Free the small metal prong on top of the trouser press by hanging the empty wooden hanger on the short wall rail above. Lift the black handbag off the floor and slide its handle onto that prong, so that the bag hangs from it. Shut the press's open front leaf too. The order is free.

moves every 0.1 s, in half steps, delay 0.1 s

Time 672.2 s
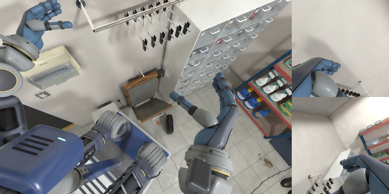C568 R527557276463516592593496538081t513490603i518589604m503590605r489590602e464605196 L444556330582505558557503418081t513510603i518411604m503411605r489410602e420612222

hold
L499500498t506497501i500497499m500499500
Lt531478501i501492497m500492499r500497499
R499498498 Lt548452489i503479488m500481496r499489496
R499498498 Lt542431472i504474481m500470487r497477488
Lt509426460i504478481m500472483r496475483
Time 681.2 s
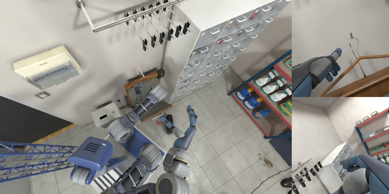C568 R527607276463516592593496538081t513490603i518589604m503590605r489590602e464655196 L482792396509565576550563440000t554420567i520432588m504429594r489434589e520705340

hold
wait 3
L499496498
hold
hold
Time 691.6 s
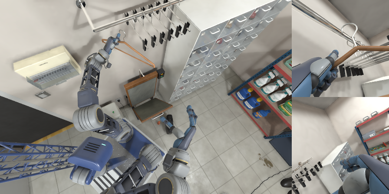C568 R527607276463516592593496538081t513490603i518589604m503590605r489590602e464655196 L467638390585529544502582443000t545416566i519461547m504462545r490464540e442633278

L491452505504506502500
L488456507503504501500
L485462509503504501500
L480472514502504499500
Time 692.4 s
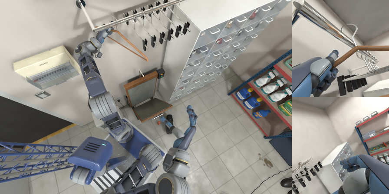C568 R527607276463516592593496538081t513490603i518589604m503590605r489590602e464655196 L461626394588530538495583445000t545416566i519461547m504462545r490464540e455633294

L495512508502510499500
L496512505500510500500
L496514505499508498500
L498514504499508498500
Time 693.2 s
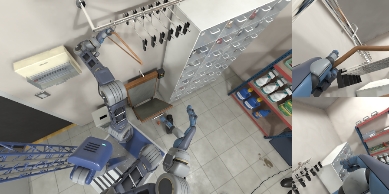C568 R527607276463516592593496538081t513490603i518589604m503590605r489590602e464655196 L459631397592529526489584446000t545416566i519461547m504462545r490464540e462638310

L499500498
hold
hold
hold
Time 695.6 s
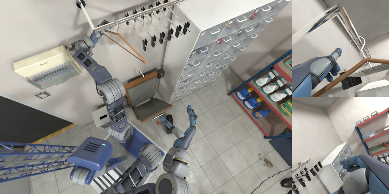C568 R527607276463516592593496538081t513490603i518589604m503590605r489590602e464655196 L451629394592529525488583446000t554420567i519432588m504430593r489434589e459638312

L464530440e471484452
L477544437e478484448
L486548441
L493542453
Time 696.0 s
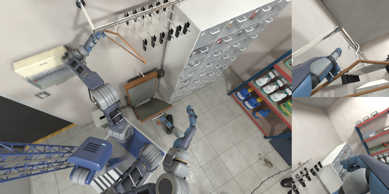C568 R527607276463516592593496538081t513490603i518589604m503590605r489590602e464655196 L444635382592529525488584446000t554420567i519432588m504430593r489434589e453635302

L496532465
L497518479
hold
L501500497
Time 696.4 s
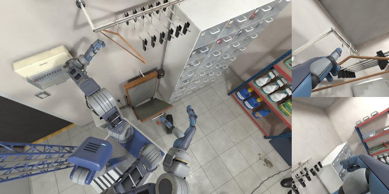C568 R527607276463516592593496538081t513490603i518589604m503590605r489590602e464655196 L443642374592529525488584446000t554420567i519432588m504430593r489434589e452634296

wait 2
R499500498 L499500498
R499506498e500508500 L499506498e502508503
R499514498e500516500 L499514498e501516502
R499522498e500524500 L499522498e500524500
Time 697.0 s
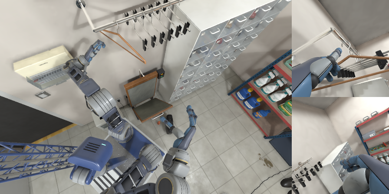C568 R527608276463516592593496538081t513490603i518589604m503590605r489590602e464656196 L443643374592529525488584446000t554420567i519432588m504430593r489434589e452634296

R499528498e500530500 L499528498e500530500
R499536498e500536500 L499536498e500538500
R499542498e500542500 L499542498e498542501
R499548498e498546497 L499548498e499544503
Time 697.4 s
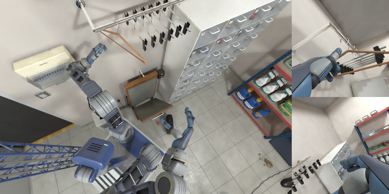C568 R527614276463516592593496538081t513490603i518589604m503590605r489590602e464662196 L443649374592529525488583446000t554420567i519432588m504430593r489434589e452641296

R499552498e497546495 L499550498e500544504
R499546498e499544498 L499544498e501542502
R499542498e500542500 L499542498e501542502
R499540498e500542500 L501540497e500542500
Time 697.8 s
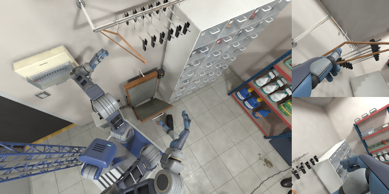C568 R527625277463516592593496538081t513490603i518589604m503590605r489590602e463672196 L443660374592529525488583446000t554420567i519432588m504430593r489434589e452650297

R499538498e501540502 L501538497e499542498
R498538497e501540502 L499538498e499542498
R501542497e500542500 L499540498e498542501
R501540497e500542500 L499540498e500542500
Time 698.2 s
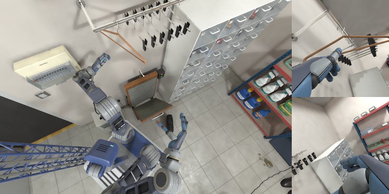C568 R527634277463516592593496538081t513490603i518589604m503590605r489590602e463681196 L443669374592529525488584446000t554420567i519432588m504430593r489434589e452659297

R499540498e500542500 L499540498e501542502
R499540498e500542500 L499540498e500542500
R499542498e500542500 L499542498e500542500
R499542498e500542500 L499540498e500542500
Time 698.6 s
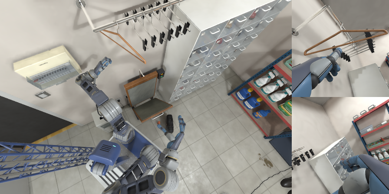C568 R527643276463516592593496538081t513490603i518589604m503590605r489590602e463690196 L443678374592529525488583446000t554420567i519432588m504430593r489434589e452668297

R499540498e500542500 L499538498e500542500
R499540498e500542500 L499540498e500542500
R499540498e500542500 L499540498e500542500
R499540498e500542500 L501540497e500542500
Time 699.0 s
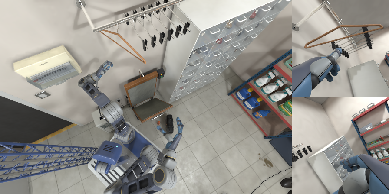C568 R527652276463516592593496538081t513490603i518589604m503590605r489590602e463699196 L443687374592529525488584446000t554420567i519432588m504430593r489434589e452677297

R499540498e500542500 L501540497e500542500
R499540498e501542502 L499540498e499542498
R499540498e500542500 L499540498e497542499
R501542497e500542500 L499540498e500542500
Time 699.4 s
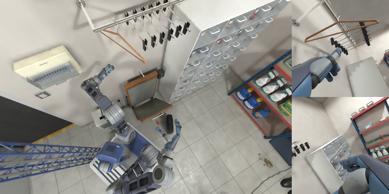C568 R527661276463516592593496538081t513490603i518589604m503590605r489590602e463708196 L443696374592529525488583446000t554420567i519432588m504430593r489434589e452686297

R501542497e500542500 L500540500e501542502
R499540498e500542500 L500540500e500542500
R499540498e500542500 L499542498e500542500
R499542498e500542500 L499542498e500542500
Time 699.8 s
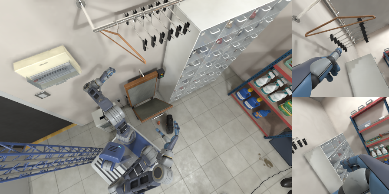C568 R527670276463516592593496538081t513490603i518589604m503590605r489590602e463717196 L443705374592529525488583446000t554420567i519432588m504430593r489434589e452695297

R499542498e500542500 L499540498e500542500
R499540498e500542500 L499540498e500542500
R499540498e501542502 L501540497e500542500
R499540498e501542502 L501540497e500542500
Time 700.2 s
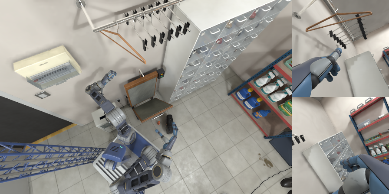C568 R527679276463516592593496538081t513490603i518589604m503590605r489590602e463726196 L443714374592529525488583446000t554420567i519432588m504430593r489434589e452704297

R499536498e501540502 L499536498e499542498
R499532498e502538503 L497530499e498542497
R499524498e503530505 L499524498e498534497
R501516497e501520502 L499516498e499522498
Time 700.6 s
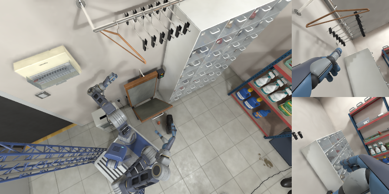C568 R527687276463516592593496538081t513490603i518589604m503590605r489590602e464735196 L443722374592529525488583446000t554420567i519432588m504430593r489434589e452713296

R501508497e500510500 L499508498e500510500
Le501502502
hold
hold
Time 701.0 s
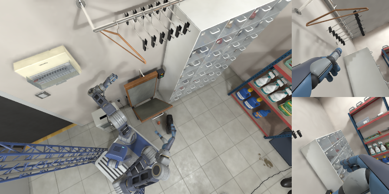C568 R527689276463516592593496538081t513490603i518589604m503590605r489590602e464738197 L443724374592529525488584446000t554420567i519432588m504430593r489434589e452716296

hold
hold
L517510501503498501500
L536520506
L557530510505496501500
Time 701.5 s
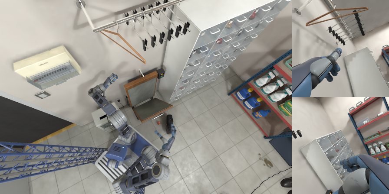C568 R527689276463516592593496538081t513490603i518589604m503590605r489590602e464738196 L444725374592529525488584447000t554420567i519432588m504430593r489434589e452716295

L574540514508492502500
L586548516508490502500
L594550517508490502500
R500500500 L595552516508490505500
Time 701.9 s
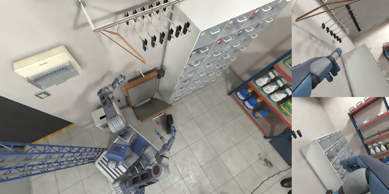C568 R527689276463516592593496538081t513490603i518589604m503590605r489590602e464738196 L459733378591529531490586450000t554420567i519432588m504430593r489434589e450715288

L594552514506490506500
L594552514506490506500
L593552512505490509500
L593552512503488510500
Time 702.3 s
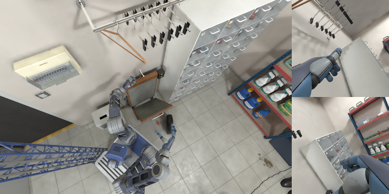C568 R527689276463516592593496538081t513490603i518589604m503590605r489590602e464738196 L480745382587530539490588454000t554420567i519432588m504430593r489434589e450715286

L594552509503488510500
L594556505504488511500
L593556503504488511500
L592556502504488511500
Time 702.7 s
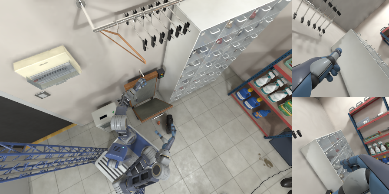C568 R527689276463516592593496538081t513490603i518589604m503590605r489590602e464738196 L500757385581535547487589455000t554420567i519432588m504430593r489434589e456715290

L592558499503488512500
L591560493501490513500
L590560486501490513500
L588562483503488512500
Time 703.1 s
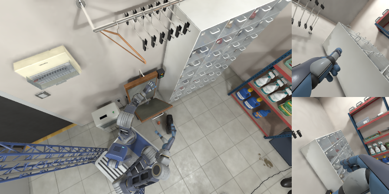C568 R527689276463516592593496538081t513490603i518589604m503590605r489590602e464738196 L520770386573542554483588456000t554420567i519432588m504430593r489434589e466717296

L583566479503488512500
L579568472503488512500
L575570465503490512500
L571572458503490512500e584532497
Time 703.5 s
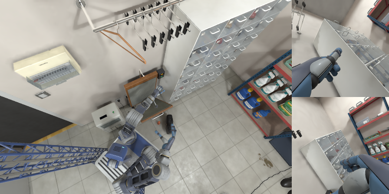C568 R527689276463516592593496537081t513490603i518589604m503590605r489590602e464738196 L538785382564547561478587455000t554420567i519432588m504430593r489434589e481721300

L564574455504488511500
L558576449504488511500
L552576443505488509500
L548576439504488507500
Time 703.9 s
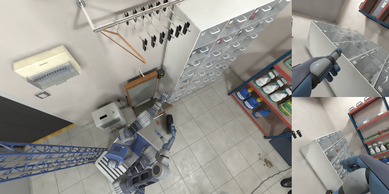C568 R527689276463516592593496537081t513490603i518589604m503590605r489590602e464738196 L552801373554551567474586455000t554420567i519432588m504430593r489434589e499729299

L542578438504486507500
L538580435503486505500
L536580432502486503500
L534578431500484504500
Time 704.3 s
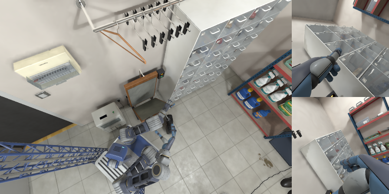C568 R527689276463516592593496537081t513490603i518589604m503590605r489590602e464738196 L562818360545552573474586455000t554420567i519432588m504430593r489434589e517741293

L532578432498482504500
L532580432495480503500
L531582435494480501500
L526586445494482501500
